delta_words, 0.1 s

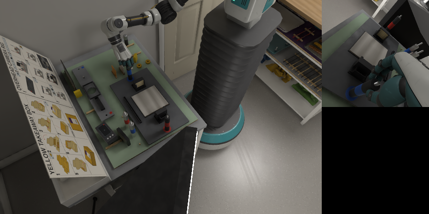R -188 998 888, 1 100 0, 57 -1 -82, 18, tips 15 30 124, 24 63 125, 6 63 125, -10 40 59, -21 39 54. Base. Camera 1948, -1 85 53, 100 1 0

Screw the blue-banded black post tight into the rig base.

R right 0 cw 22 close 15t501512497i499496499m499494498r500501498l500501499 B500500500
